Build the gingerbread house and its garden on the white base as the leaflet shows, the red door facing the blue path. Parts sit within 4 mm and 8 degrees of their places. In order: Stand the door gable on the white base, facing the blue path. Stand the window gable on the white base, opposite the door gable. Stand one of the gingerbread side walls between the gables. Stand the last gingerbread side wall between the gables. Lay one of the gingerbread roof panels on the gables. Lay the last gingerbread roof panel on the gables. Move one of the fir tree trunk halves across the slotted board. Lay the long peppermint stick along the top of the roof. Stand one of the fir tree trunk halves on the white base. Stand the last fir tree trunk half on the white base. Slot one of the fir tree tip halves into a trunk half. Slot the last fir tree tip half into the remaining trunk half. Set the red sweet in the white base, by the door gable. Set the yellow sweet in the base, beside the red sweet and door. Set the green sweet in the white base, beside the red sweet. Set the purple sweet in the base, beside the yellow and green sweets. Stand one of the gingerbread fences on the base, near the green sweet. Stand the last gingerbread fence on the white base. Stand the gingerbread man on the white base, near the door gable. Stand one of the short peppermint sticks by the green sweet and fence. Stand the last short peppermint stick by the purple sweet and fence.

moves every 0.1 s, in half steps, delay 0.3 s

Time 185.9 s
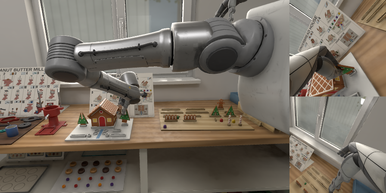C516 R595469481470594513480481596104t509490633i525612635m507613635r489613631e695461460 L466582472469595506505508400000t517459634i519442636m507451568r489453560e446504369

Lt504486495
L503498499t504486495
Lt504486495i502514494
Lt504486495
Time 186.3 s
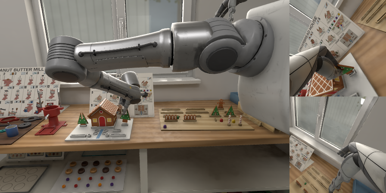C516 R595469481470594513480481596104t509490633i525612635m507613635r489613631e695461460 L467582472469595506505508400000t517459634i518442636m507451568r489453560e446505369

L500500496502498501500t504486495
L500504496502494501500t504487496
L499506497t504487496
L501508498t504487496
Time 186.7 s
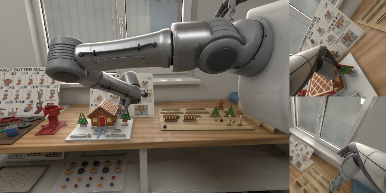C516 R595469481470594513480481596104t509490633i525612635m507613635r489613631e695461460 L467582472469595506505508400000t517459634i518442636m507451568r489453560e446505369

L505506499t504486495
L508504498t504486495
L502504497501500494500t504486495
L492504498501500487500t504487496
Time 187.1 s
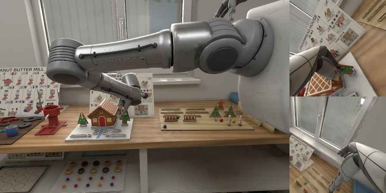C516 R595469481470594513480481596104t509490633i525612635m507613635r489613631e695461460 L467584472469595506507508401000t517459634i518442635m507451568r489453560e446506369

L487506499500500481500
L485506498501500479500
L489506498500500484500
L494504499501500491500
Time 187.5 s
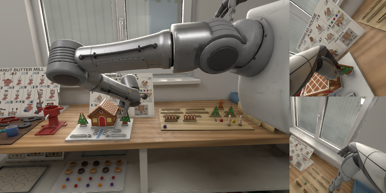C516 R595469481470594513480481596104t509490633i525612635m507613635r489613631e695461460 L467585472473596506508508401000t517459634i518442636m507451568r489453560e446506368

hold
hold
hold
Lt502492498i501508497
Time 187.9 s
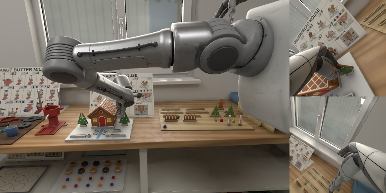C516 R594469481470594513480481596104t509490633i525612635m507613635r489613631e695461460 L465587472485599506508507401000t517459634i518442635m507451568r489453560e445505366

L502500497t500499500i500501500
Lt500501500i500499500
L503498499
Lt500501499i500500499
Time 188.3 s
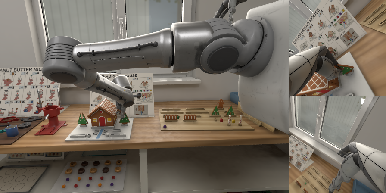C516 R595469481470594513480481596104t509490633i525612635m507613635r489613631e695461460 L465587472485599506509508401000t517460634i518442636m507451568r489453560e445505366

Li500499500
L502494497t499504500i499495500
L504490498t499509500i499489499m500501505r500502505
L504480498t498511500i499488499m500501504r500503507
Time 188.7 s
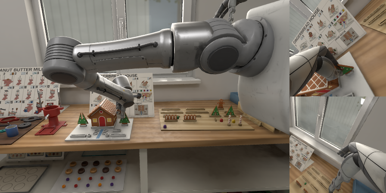C516 R595469481470594513480481596104t509490633i525612635m507613635r489613631e695461460 L465588472485599506509508401000t517462634i517440635m507451568r489453560e445505366

L509466496t499507500i499491500m500501508r500503507
L521450496t500502500r500501506
L535442500
L564450506499500497500i500501500m499500502r500500503
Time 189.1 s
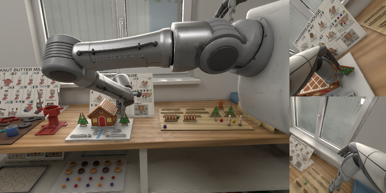C516 R594469481470594513480481596104t509490633i525612635m507613635r489613631e695461460 L465584472485599506509508401015t515472634i516428635m507453573r489456567e445502366

L593466511i500501500m499500502e506512545
L607480515499502497500m500500502
L610486519499502497500m500500502
L611492517499502497500m500500502
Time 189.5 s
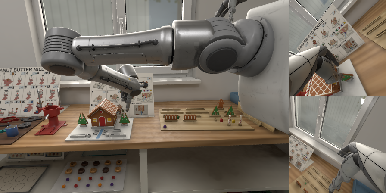C516 R595469481470594513480481596104t509490633i525612635m507613635r489613631e695461460 L475575472486599506509508401015t515471634i516427635m507453577r489456571e445499367

L611496517499500497500m500500502
L611496517499500497500
L611496517500502496500e541546585
L611498517
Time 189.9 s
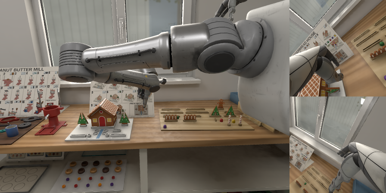C516 R595469481470594513480481596104t509490633i525612635m507613635r489613631e694461460 L498572477488599506508507401015t515471634i516427635m507453579r489456571e448508380

L611496517499502497500
L611496517499502497500
L610496519500502496500e565538583
L611498517e570534581
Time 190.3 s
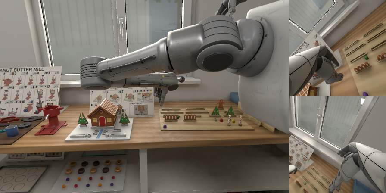C516 R595469481470594513480481596104t509490633i525612635m507613635r489613631e694461460 L522572481490599506507507401015t515471634i516427635m507453580r489456571e455518397

L609496516499500497500e576528580
L609496516500502496500e580526573
L609496516500502496500e583524568
L609496516e589520565
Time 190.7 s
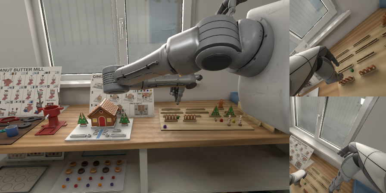C516 R595469481470594513480481596104t509490633i525612635m507613635r489613631e694461460 L546572485493600506507506400015t515471634i516427635m507453580r489456571e469527414

L611496517500502496500e593516560
L611498517e592514552
L606498517e594512546
L605500516500500496500e593508539
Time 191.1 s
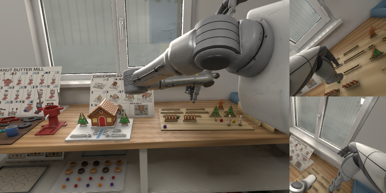C516 R595469481470594513480481596104t509490633i525612635m507613635r489613631e694461460 L569571490496600505506506400015t515471634i516427635m507453580r489456571e487532430

L602504516e590506532
L588510513502502497500e577508523
L568516510502502497500e560510512
L536522505
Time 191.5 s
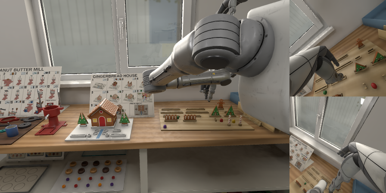C516 R595469482470594513480481596104t509490633i525612635m507613635r489613631e694461460 L593572494498600505506505400015t515471634i516427635m507453580r489456571e508534440

L511522502
L497516498
L495508497
L497502498
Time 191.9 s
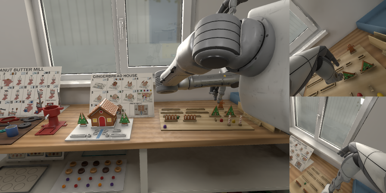C516 R595469482470594513480481596104t509490633i525612635m507613635r489613631e694461460 L606577496499600505505505400015t515471634i516427635m507453580r489456571e522537444

hold
hold
hold
hold
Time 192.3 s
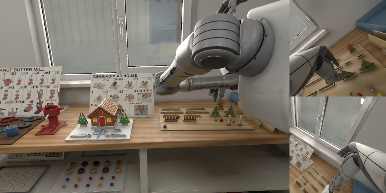C516 R595469481470594513480481596104t509490633i525612635m507613635r489613631e695461460 L605578496499600505505505400015t515471634i516427635m507453580r489456571e521538443

hold
L497498498
L495500497
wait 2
L498516499
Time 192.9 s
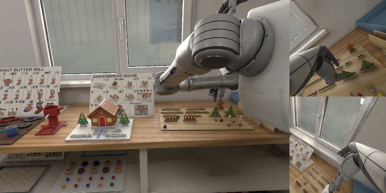C516 R595469481470594513480481596104t509490633i525612635m507613635r489613631e695461460 L605578497499600505505505400015t515471634i516427635m507453580r489456571e521538443

L498532499t500497500i500504500
L498534499t501496500i500505500
L498524499i500505500
L498514499t500497500i500505500
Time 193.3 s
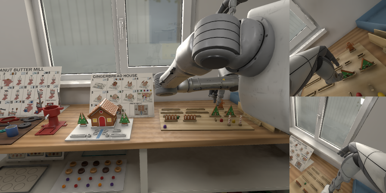C516 R595469481470594513480481596104t509490633i525612635m507613635r489613631e695461460 L605581496499600505505505400014t515471634i516427635m507453580r489456571e521538443

Lt500497500i500505500
Li501505500
Lt501497500i501506500
Lt501497500i501505500
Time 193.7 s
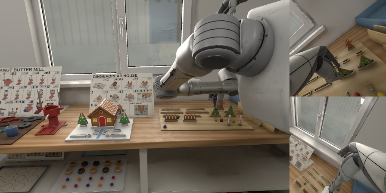C516 R595469481470594513480481596104t509490633i525612635m507613635r489613631e695461460 L605586497499600505505505400007t516467634i517433636m507453580r489456571e521541441

Lt500497500i500505500
Lt500497501i500506500
Lt500497501
Lt500499500i501503499
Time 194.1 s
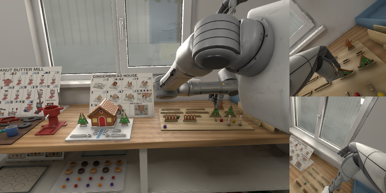C516 R595469481470594513480481596104t509490633i525612635m507613635r489613631e695461460 L605586497499600505505505400000t516463634i518440636m507453580r489456571e521542441

L498496496t500493497i501507497m500500499r500500499
L498486496t501487495i502512495m500500496r500500497
L497474498t501485494i502514494e495484509
L489464498500498500500t501485495m500500496r500500497e489478510
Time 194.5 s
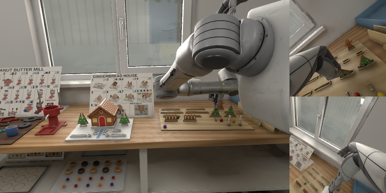C516 R595469481470594513480481596104t509490633i525612635m507613635r489613631e695461460 L605585497499600505505505400000t516463635i518442636m507453580r489456571e521542441

L475456495500494500500t501486496m500500497r500500497
L445454491500488500500t501486496m500500497r500500497
L418456489500482500500t501486495m500500497r500500497
L401464486500478500500t501486495m500500497r500499497e434490482
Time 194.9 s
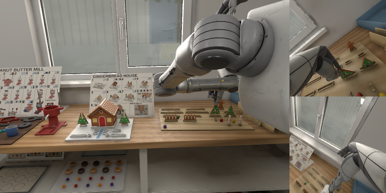C516 R595469482470594513480481596104t509490633i525612635m507613635r489613631e694461460 L603580497500600505506506400000t517461634i518443635m507453575r489456568e520539442

L393472485500474500500t501486495m500500497r500499497e430490477
L390476486499474502500t501487496m500500497r500499497e430492473
L393480485499474502500t501487496m500499497e432494469
L393480485499474502500t501487496r500499498e434492466
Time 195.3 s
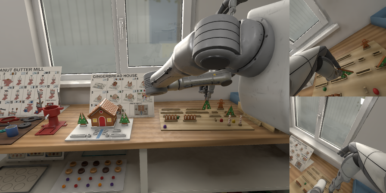C516 R595469481470594513480481596104t509490633i525612635m507613635r489613631e694461460 L585571494499600506520506402000t517461634i518443635m507453572r489456564e509537440

L392480487499474502500t501486495m500499498e435490464
L393482485499474502500t501486495r500498499e437490461
L391482484499474502500t501486495e438488459
L390480486499474502500t501487495e439484457
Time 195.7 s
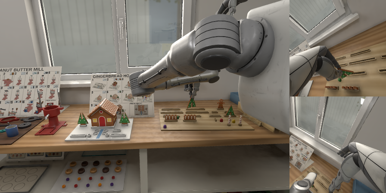C516 R595469481470594513480481596104t509490633i525612635m507613635r489613631e695461460 L562567492498600506538506408000t517461634i518443635m507452569r489455561e494535433

L392480487499474502500t501487495e436466459
L393480485499474502500t501486495e434450458
L393480485499474502500t501486496i502513495e439454454
L394480486500476500500t501486496e448468451
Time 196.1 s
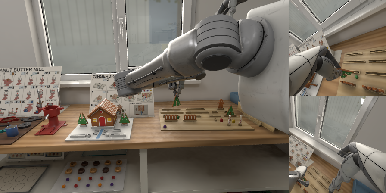C516 R595469481470594513480481596104t509490633i525612635m507613635r489613631e695461460 L536563488497600505557506418000t517461634i518443635m507452568r489453560e476530421

L394480486500476500500t501486495e453474449
L393480485499474502500t501487496e459472452
L394478486499474502500t501487496
L395478484499474502500t501487496
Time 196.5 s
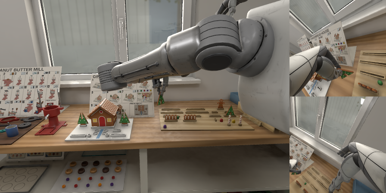C516 R595469481470594513480481596104t509490633i525612635m507613635r489613631e695461460 L513559485497600505571505430000t517460634i518443635m507452568r489453560e464522410

L394478486500474500500t501487495
L395480484500476500500t501487495
L394478486501476503500t501487495e475466460
L394478486501474503500t501487496e479466464
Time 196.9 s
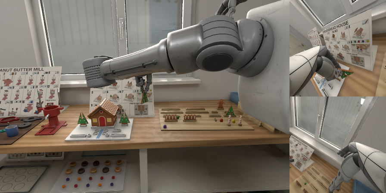C516 R595469481470594513480481596104t509490633i525612635m507613635r489613631e695461460 L490555482496600503583505445000t517461634i518443635m507452568r489453560e456516398

L397478485499474502500t501487496e483472466
L397480485499474502500t501487496e487478471
L396478487502474501500t501486495e489478475
L395478484502474501500t501486495e492482479
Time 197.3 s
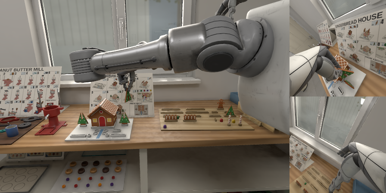C516 R595469481470594513480481596104t509490633i525612635m507613635r489613631e695461460 L469551480496600502591505459000t517461634i518443635m507452568r489453560e452511391

L395478484501476503500t501486495e494480487
L395480484501476503500t501487496
L397480485499476502500t501487496
L396488487499474502500t501487496
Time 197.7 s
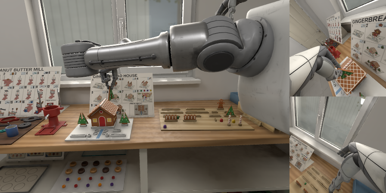C516 R595469481470594513480481596104t509490633i525612635m507613635r489613631e695461460 L446547477496600501597505477000t517460634i518443635m507452568r489453560e449505384

L398500488501474503500t501486495
L408526487501478503500t501486495
L421548488501482503500t501487495
L450560491501488503500t501487496e507530511
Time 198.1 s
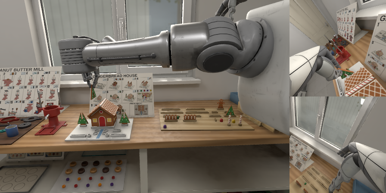C516 R595469481470594513480481596104t509490633i525612635m507613635r489613631e695461460 L423545474496600500600504496000t517461634i518443635m507452568r489453560e448502383

L477562496501494503500t501487496e507524509
L497548498t501487496e506524510
L502532497t501486495e505522508
L504518498t501486495e504516505
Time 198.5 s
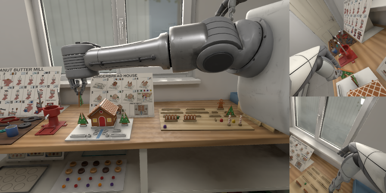C516 R594469481470594513480481596104t509490633i525612635m507613635r489613631e695461460 L408555472496600499600504508000t517461634i518443635m507452568r489453560e449506385

L503508499502500501500t501487495e503508507
Lt501487496
Lt501487496
Lt501487496
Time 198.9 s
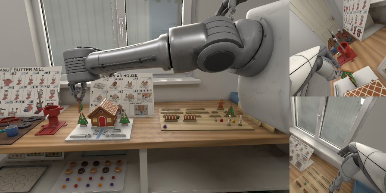C516 R595469481470594513480481596104t509490633i525612635m507613635r489613631e695461460 L407562472495600499600505508000t517460634i518443635m507452568r489453560e449510385

Lt501486495
L504496498t501486495
Lt501486495
L505496499t501487495
L508496498t501487496
Lt501487496
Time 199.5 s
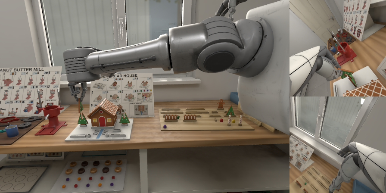C516 R595469481470594513480481596104t509490633i525612635m507613635r489613631e695461460 L407562472495600500600505508000t517460634i518443635m507452568r489453560e449510385

Lt501487496
Lt501486495
Lt501486495
Lt501486495
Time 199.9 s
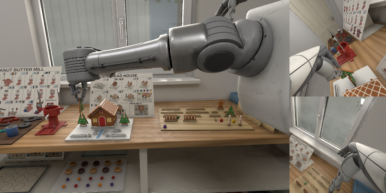C516 R595469481470594513480481596104t509490633i525612635m507613635r489613631e695461460 L408562472495600500600505508000t517460634i518443635m507452568r489453560e449510385

L502500497499502502500t501487495
L502504497t501487495
L502508497499502502500t501487495
L504514498499502502500t501487496
L504518498t501487496
L502522497t501487496
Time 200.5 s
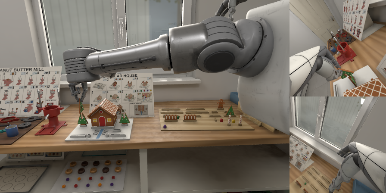C516 R595469481470594513480481596104t509490633i525612635m507613635r489613631e695461460 L408563472494600499600506507000t517460634i518443635m507452568r489453560e449510384

L501522498t501486495
L503518499t501486495
L504512498t501486495
Lt501487495
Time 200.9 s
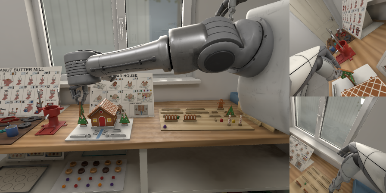C516 R595469481470594513480481596104t509490633i525612635m507613635r489613631e695461460 L408568472493600499600507506000t517461634i518443635m507452568r489453560e450512384

Lt501487496
Lt501487496
Lt501486496
Lt501486495
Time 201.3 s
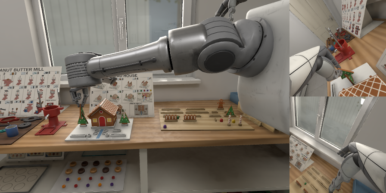C516 R595469481470594513480481596104t509490633i525612635m507613635r489613631e695461460 L408570472493600499600507506000t517460634i518443635m507452568r489453560e450514385

L503498499t501486495
L503500499499500502500t501486495
L504504498t501487495
L502508497501500503500t501487495
L502510497t501487495
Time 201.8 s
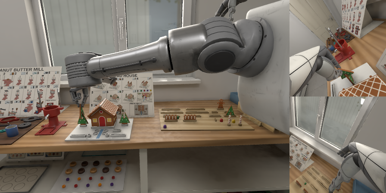C516 R595469481470594513480481596104t509490633i525612635m507613635r489613631e695461460 L408570472493600499600507506000t517460634i518443635m507452568r489453560e450514385

L502510497t501487496
L501512498t501487496
L503518499t501487496
L503524499t501486495
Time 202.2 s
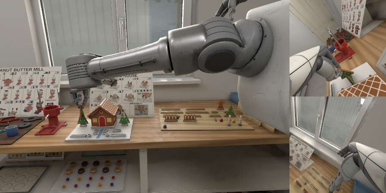C516 R595469481470594513480481596104t509490633i525612635m507613635r489613631e695461460 L408573472492600499599508506000t517460634i518443635m507452568r489453560e450515385

L504524498t501486495
L504518498t501486495
Lt501487495
L502500497t501487495
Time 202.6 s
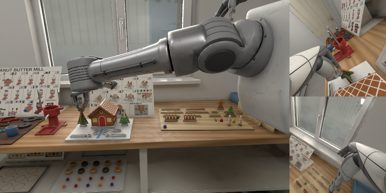C516 R595469481470594513480481596104t509490633i525612635m507613635r489613631e695461460 L408577472492600498599508506000t517460634i518443635m507452568r489453560e451518385

Lt501487496
Lt501487496
Lt501490497i502510497
L503500499t500497499i500503499
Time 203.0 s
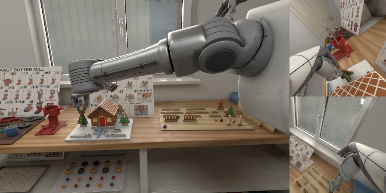C516 R595469481470594513480481596104t509490633i525612635m507613635r489613631e695461460 L408580472492600499599508506000t517460633i518443635m507452568r489453560e451519385

L501502498t500500499i500499500
L502502497t500501500
Li500499500
Lt500501500
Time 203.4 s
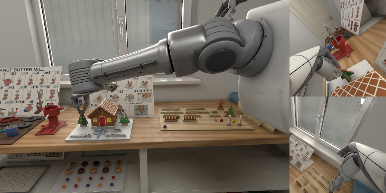C516 R595469481470594513480481596104t509490633i525612635m507613635r489613631e695461460 L408580472492600499599508506000t517461634i518443636m507452568r489453560e451519386

Lt500502499i500498499
L503494499t499507500i499491499m500500502r500502504
L503488499t498512500i498484498m500501508r500501505
L504476498t498510501i498487500m500500506r500501506
